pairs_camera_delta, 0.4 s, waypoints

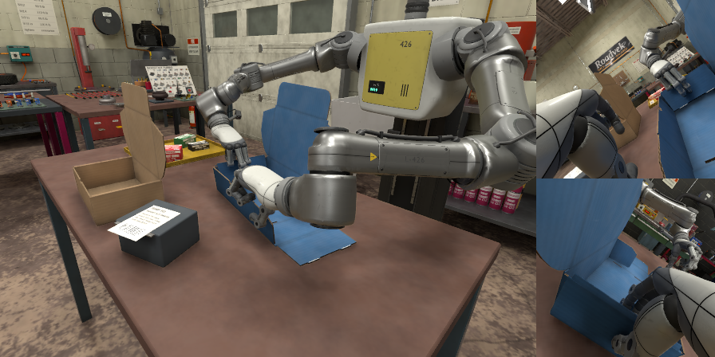R -87 -19 915, 10 96 27, 51 19 -84, 20, tips 15 31 133, 27 67 134, 7 67 134, -11 47 60. L -48 56 632, -43 56 71, 54 79 -28, 27, tips 15 -20 122, 17 -81 123, 7 -47 80, -11 -43 71. Base. Camera 383, 1 -93 -38

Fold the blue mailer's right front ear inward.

R: position x=+0 y=+0 z=+0 rotation rx=+0.0 ry=+0.0 rz=-0.2 grip=-15 thumb thumb_x=-8 thumb_y=+34 thumb_z=-15 index index_x=-3 index_y=-13 index_z=-5 middle middle_x=-1 middle_y=-13 middle_z=-5 ring ring_x=+0 ring_y=-1 ring_z=+1 | L: position x=+9 y=+25 z=+13 rotation rx=+0.0 ry=-0.6 rz=+0.2 grip=+1 thumb thumb_x=+1 thumb_y=+1 thumb_z=+0 middle middle_x=+0 middle_y=+0 middle_z=+0 ring ring_x=+0 ring_y=+0 ring_z=+0 | base forward=+0 left=+0 turn_left=+0.0
